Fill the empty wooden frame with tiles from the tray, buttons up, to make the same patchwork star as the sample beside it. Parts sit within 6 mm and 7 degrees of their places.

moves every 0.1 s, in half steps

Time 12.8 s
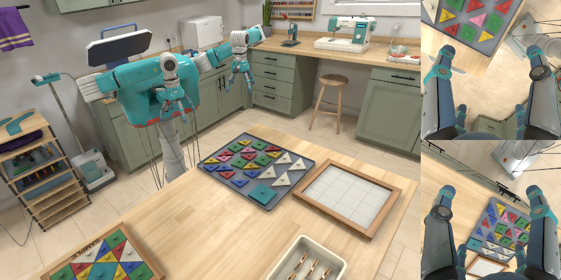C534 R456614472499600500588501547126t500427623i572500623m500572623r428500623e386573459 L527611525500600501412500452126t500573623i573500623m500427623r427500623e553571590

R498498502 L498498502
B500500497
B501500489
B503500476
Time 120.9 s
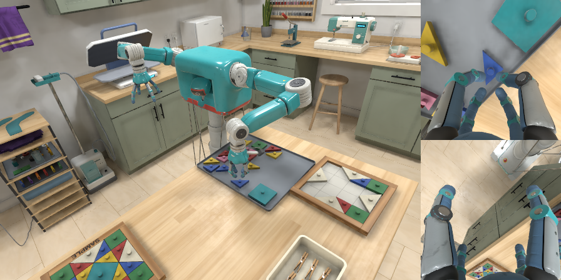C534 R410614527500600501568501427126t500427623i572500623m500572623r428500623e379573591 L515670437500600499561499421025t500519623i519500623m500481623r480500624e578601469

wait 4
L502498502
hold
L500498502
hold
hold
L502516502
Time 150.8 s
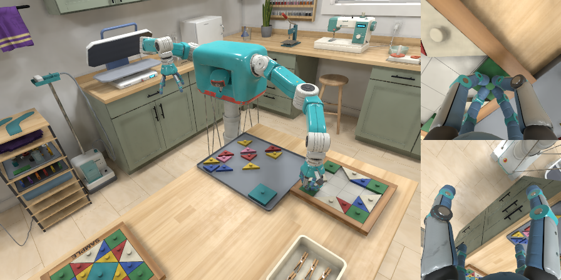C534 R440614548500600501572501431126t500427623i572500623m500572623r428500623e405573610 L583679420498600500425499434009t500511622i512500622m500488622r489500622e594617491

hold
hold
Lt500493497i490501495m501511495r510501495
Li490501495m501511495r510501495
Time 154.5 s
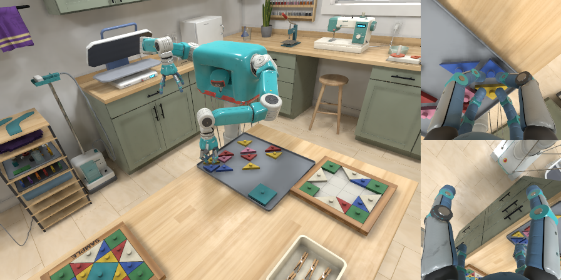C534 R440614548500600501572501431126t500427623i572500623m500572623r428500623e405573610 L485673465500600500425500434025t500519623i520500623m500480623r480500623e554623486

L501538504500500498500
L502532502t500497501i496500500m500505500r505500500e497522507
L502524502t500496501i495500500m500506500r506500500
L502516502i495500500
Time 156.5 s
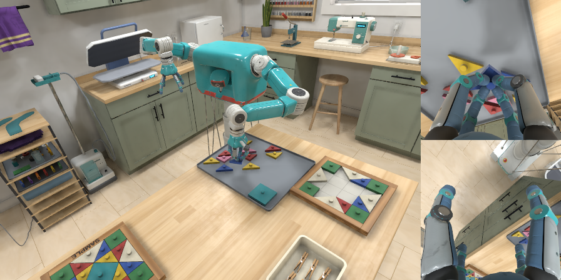C534 R440614548500600501572501431126t500427623i572500623m500572623r428500623e405573610 L520667457501600500460500408009t500512622i512500622m500489622r489500623e583619487

L606498481500466500500
L606498481500464500500
L606498479500464500500e574470530
L606498479500466500500e566468532
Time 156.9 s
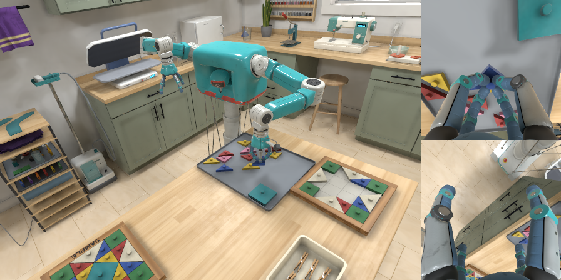C534 R440614548500600501572501431126t500427623i572500623m500572623r428500623e405573610 L543667453500600500486500401009t500512622i512500622m500489622r489500623e601612493

L606498479500466500500
L606498479500466500500
L608498478500466500500
L608498478500464498500
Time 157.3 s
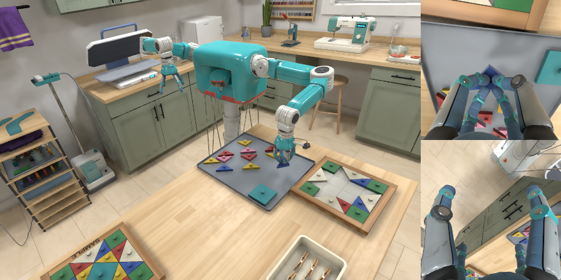C534 R440614548500600501572501431126t500427623i572500623m500572623r428500623e405573610 L567667448500600500513500401009t500512622i512500622m500489622r489500623e613603500

L606498481500464498500
L606498481500466500500
L608498480500466500500
L606500481500466500500m500511495r513501493
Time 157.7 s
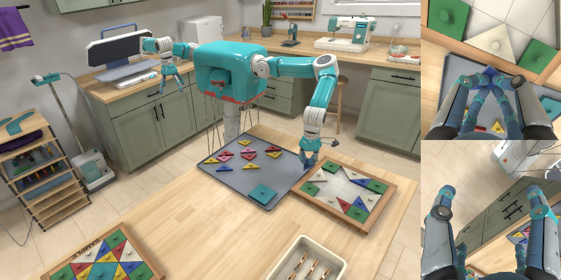C534 R440614548500600501572501431126t500427623i572500623m500572623r428500623e405573610 L590667443500600500539500408009t500512622i512500622m500489622r489500623e617593506

L598506482500466498500
L589512484500466498500
L569516489500470500500
L547520492500476500500
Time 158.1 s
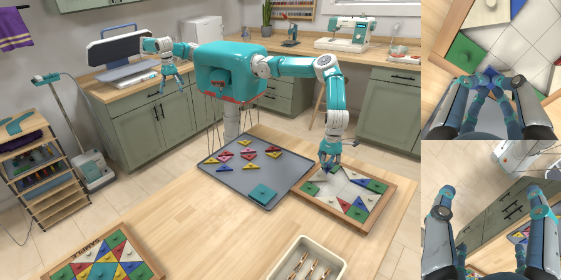C534 R440614548500600501572501431126t500427623i572500623m500572623r428500623e405573610 L607670439500600500560500420009t500512622i512500622m500489623r489500623e619593507

L526522496500486498500
L506520499
L500510500
L498502502
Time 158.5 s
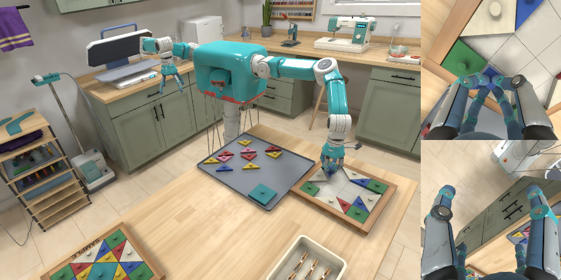C534 R440614548500600501572501431126t500427623i572500623m500572623r428500623e405573610 L609674439501600500563500422009t500512622i512500622m500489623r489500623e619597506

hold
hold
L502498500500500502500
L500500500501502504500
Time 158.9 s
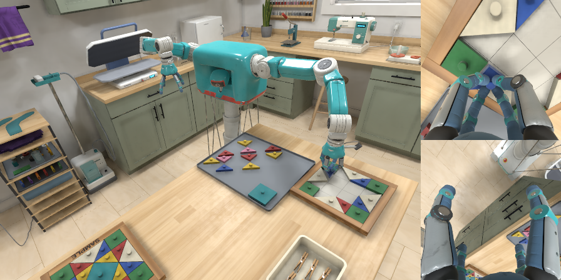C534 R440614548500600501572501431126t500427623i572500623m500572623r428500623e405573610 L609674439500600500563500422009t500512622i512500622m500489623r489500623e619597506

L498504502501504504500
L500506502500504502500
L500508500
L500508500
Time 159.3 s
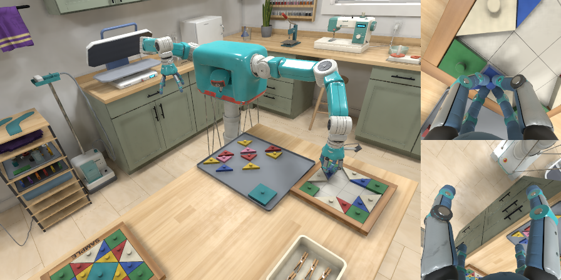C534 R440614548500600501572501431126t500427623i572500623m500572623r428500623e405573610 L608676439499600501561501421009t500512622i512500622m500489623r489500623e619599506

L500508502
L501506504
L501506506
L501506506
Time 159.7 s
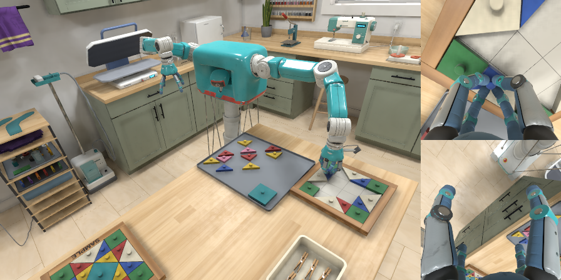C534 R440614548500600501572501431126t500427623i572500623m500572623r428500623e405573610 L608678440499600501561501421009t500512622i512500622m500489623r489500623e619600506

L501506504
L500506502i489501494m501512494r513501493
L500506502
L500498502
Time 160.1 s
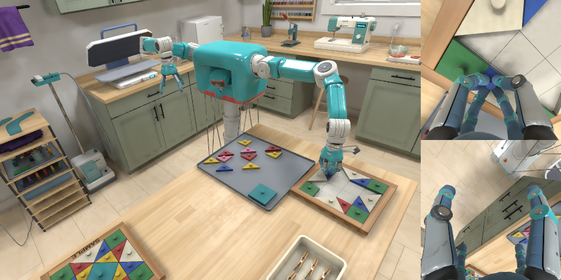C534 R440614548500600501572501431126t500427623i572500623m500572623r428500623e405573610 L608679440499600500561501421009t500512622i512500622m500489623r489500623e619600506

hold
Li489501494m501511494r513501493
Li489501494r513501493
L502498500i489501494m501511494r513501493
Li489501494m501511494r513501493
Lt500494497i491501496m501509496r510501495
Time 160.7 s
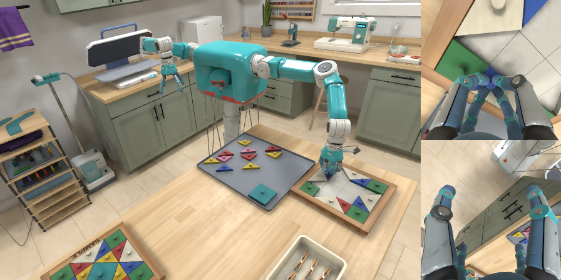C534 R440614548500600501572501431126t500427623i572500623m500572623r428500623e405573610 L608679440499600501561501421010t500512622i512500622m500489623r489500623e619600506

L500496500t500498499i497500499m500503499r503500499
Lt500501500i501500500m500499500r499500500
L500492500t500502500i502500500m500498500r498500500
L500488502t500503500i503500500m500497500r497500500
L502478502t500504500i504500500m500496500r496500500
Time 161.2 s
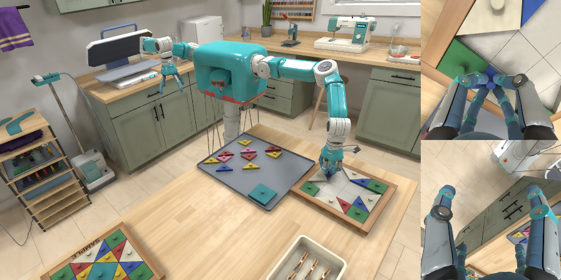C534 R440614548500600501572501431126t500427623i572500623m500572623r428500623e405573610 L608677440499600501561501421015t500515623i515500623m500486623r486500623e619599506

L498470502t500505500i505500500m500494500r494500500
L484464511
L465460520
L442464532r498500500
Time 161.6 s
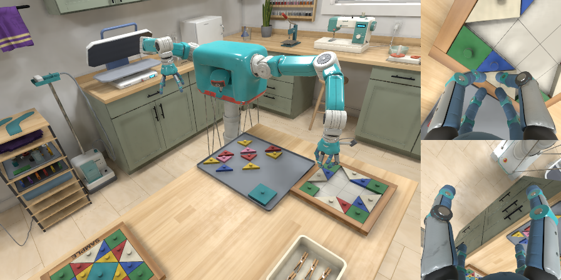C534 R440614548500600501572501431126t500427623i572500623m500572623r428500623e405573610 L602670443499600501561501421024t500519623i519500623m500481623r481500623e619591507

L428474540m500499500
L416484544
L410492547498500502500
L408496547
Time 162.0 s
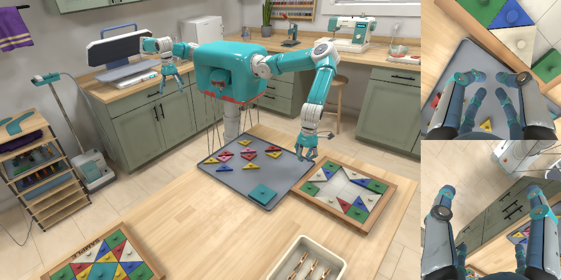C534 R440614548500600501572501431126t500427623i572500623m500572623r428500623e405573610 L584667453499600500561500421025t500519623i519500623m500481623r481500623e616581509

L408496547
L408498547
L408498547
L406498548
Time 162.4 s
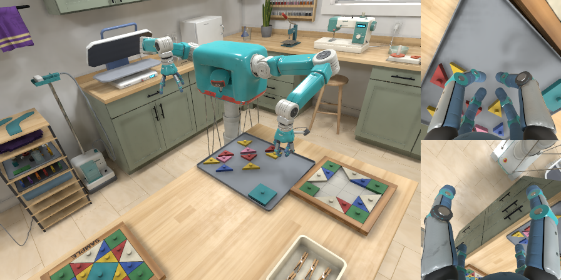C534 R440614548500600501572501431126t500427623i572500623m500572623r428500623e405573610 L563667463499600500561500421025t500519623i519500623m500481623r481500623e617588507

L406498548
L409498549
L409498549
L414502546
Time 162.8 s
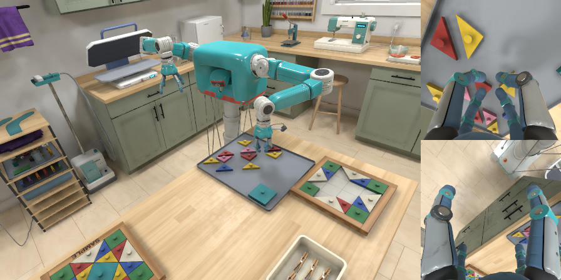C534 R440614548500600501572501431126t500427623i572500623m500572623r428500623e405573610 L543668474500600500561500421025t500519623i519500623m500481623r481500623e612605500

L424506541
L441510534
L457512525
L480506513
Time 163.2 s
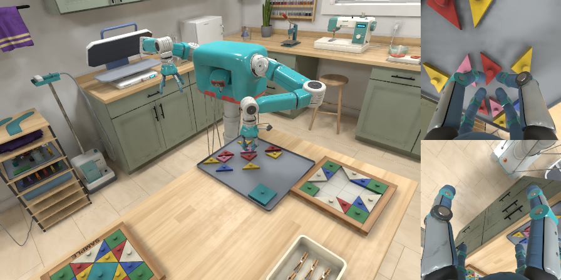C534 R440614548500600501572501431126t500427623i572500623m500572623r428500623e405573610 L531670480500600500561500421025t500519623i519500623m500481623r481500623e603616495

L495500505
hold
hold
L506516499
L508534501
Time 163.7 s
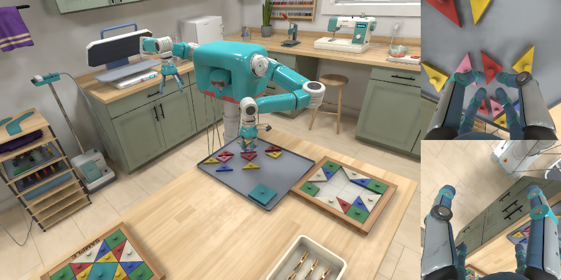C534 R440614548500600501572501431126t500427623i572500623m500572623r428500623e405573610 L532672480500600500561500421025t500519623i519500623m500481623r481500623e603617495

L506538501
L502532502t500497500i497500500m500504500r504500500
L500524502t500496500i496500500m500505500
L500516502i496500500r505500500
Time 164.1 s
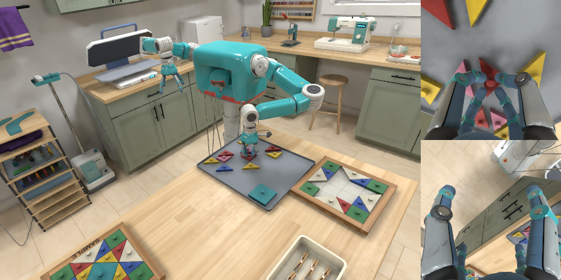C534 R440614548500600501572501431126t500427623i572500623m500572623r428500623e405573610 L532680480500600500561500421021t500517623i518500623m500483623r483500623e603621496

L502508502t500496500i496500500m500505500r505500500
L502502502t500496500i496500500m500505500r505500500
Lt500496500i496500500r504500500
Lt500499499i497500498m500503498r503500498
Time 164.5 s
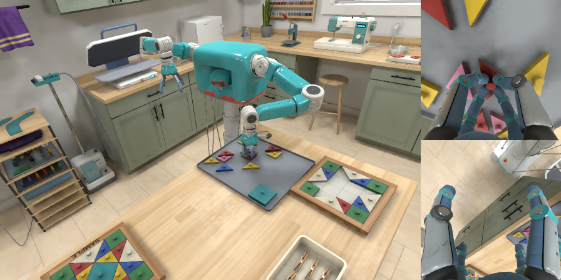C534 R440614548500600501572501431126t500427623i572500623m500572623r428500623e405573610 L532681480500600500561500421012t500513623i513500623m500487624r486500624e603622496

L502488500t500497497i494500496m500508495r508500495
L502474500t500494496i490500494m500512493r513500493
L500460500t500495497i492500496m500510495r510500495
L502452500t500497499i495500498m500507497r507500497
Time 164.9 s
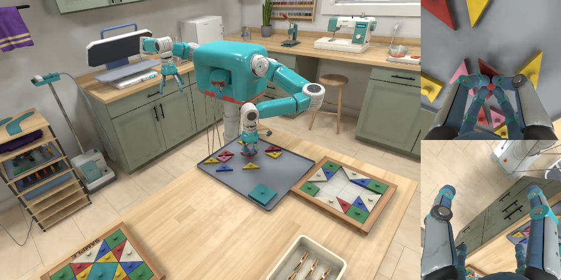C534 R440614548500600501572501431126t500427623i572500623m500572623r428500623e405573610 L532676480500600500561500421010t500512621i511500621m500488622r488500622e603619496

L516454489
L532462472
L550472457502502500500
L562480447
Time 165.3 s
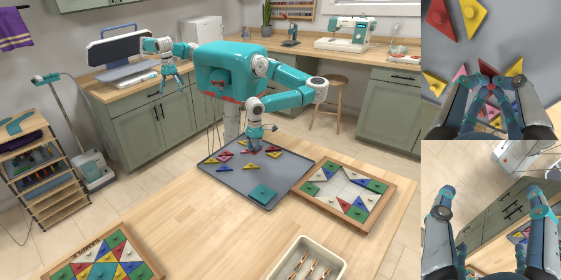C534 R440614548500600501572501431126t500427623i572500623m500572623r428500623e405573610 L539668474500600501561501421010t500512622i512500622m500488622r488500623e607611497

L572486442
L575492439
L577496437498502500500
L577498435
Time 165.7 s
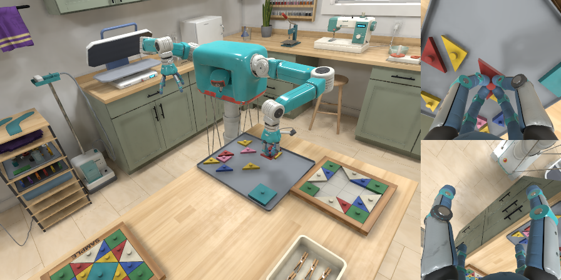C534 R440614548500600501572501431126t500427623i572500623m500572623r428500623e405573610 L554667461499600501560501420010t500512622i512500622m500488622r488500623e614602501

L577498437
L575498437
L575498437
L575498437500502498500
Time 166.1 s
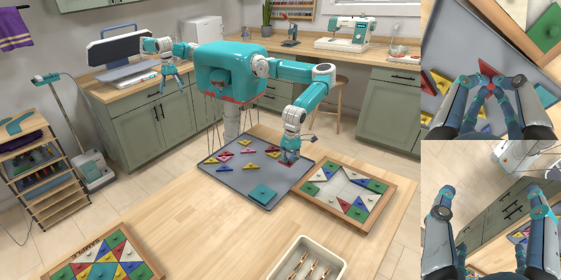C534 R440614548500600501572501431126t500427623i572500623m500572623r428500623e405573610 L571667446498600501560501420010t500512622i512500622m500488622r488500623e615601503

L575500437r507501496
L575502437i495501497r507501496
L569506440i495501497r507501496
L562512447498502498500t500496498i494501497r508501496
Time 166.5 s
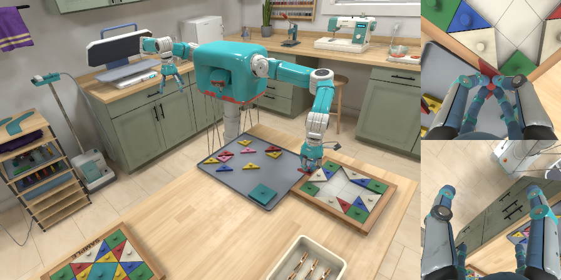C534 R440614548500600501572501431126t500427623i572500623m500572623r428500623e405573610 L587668432498600501559502419010t500512622i512500621m500488622r488500622e612606500

L548516462t500495498i493501497m500509496r509501496
L534518474t500496498i494501497m500508496r508501496
L518520487i495501498m500507496r507501497
L506520497i495501498r507501497
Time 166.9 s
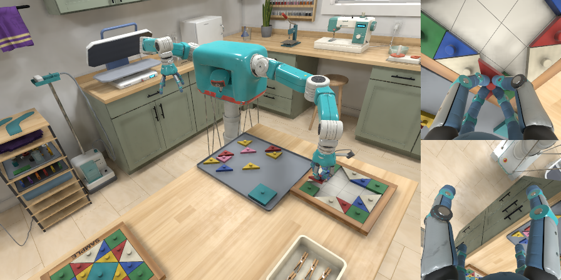C534 R440614548500600501572501431126t500427623i572500623m500572623r428500623e405573610 L595672426498600500558501419010t500512622i512500622m500488622r488500622e607612497

Li495501498r507501497
L502500502
hold
hold
L500498500
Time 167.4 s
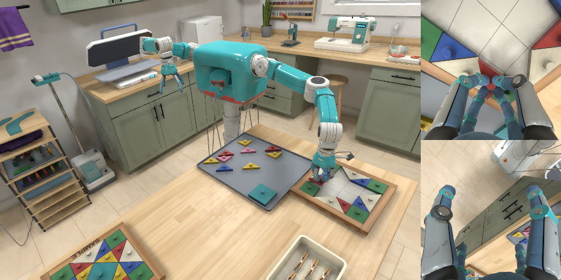C534 R440614548500600501572501431126t500427623i572500623m500572623r428500623e405573610 L595674426499600500558501419010t500512622i512500622m500488622r488500623e607612497

L498502502500500502500
L498506502501502504500
L500506502
L500508502
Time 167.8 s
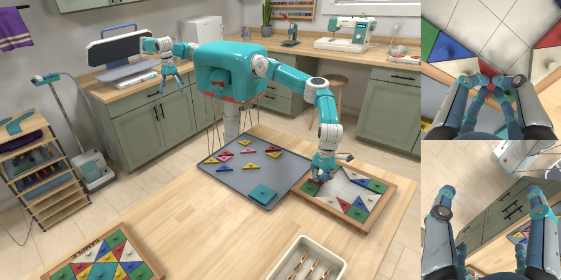C534 R440614548500600501572501431126t500427623i572500623m500572623r428500623e405573610 L594675426497600500558502418010t500512622i512500622m500488622r488500623e607613497

L500508502
L500508502
L500506502
L498506502
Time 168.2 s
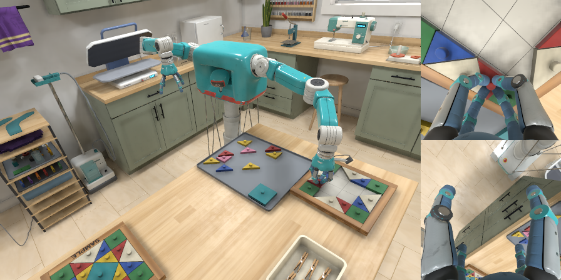C534 R440614548500600501572501431126t500427623i572500623m500572623r428500623e405573610 L594677426497600500558502418010t500512622i512500622m500488622r488500623e606614497

L498506502
L498506502
L500506502i495501497m500506497r507501496
L500506502i495501497r507501496
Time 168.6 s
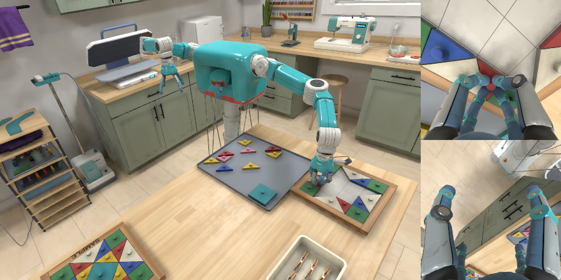C534 R440614548500600501572501431126t500427623i572500623m500572623r428500623e405573610 L594679426497600500558502418010t500512622i512500622m500488622r488500622e606615497

L500498502t500496498i494501497m500508497r508501496
Lt500495497i493501497m500508496r509501496
Li493501497r509501496
Li493501497r509501496
Li493501497r509501496
Li493501496r509501495
Li494501497r508501496
L502496500t500498499i497501498m500503498r504501498
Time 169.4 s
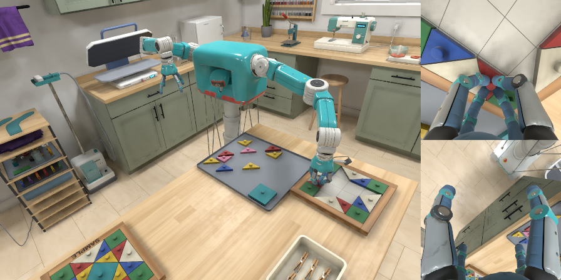C534 R440614548500600501572501431126t500427623i572500623m500572623r428500623e405573610 L594679426497600500558502418010t500512621i511500622m500488622r488500622e606615497

Lt500501500i501500500m500499500r499500500
L500494500t500502500i502500500m500498500r498500500
L500490502t500503500i503500500m500497500r497500500
L502480502t500504500i504500500m500497500r497500500
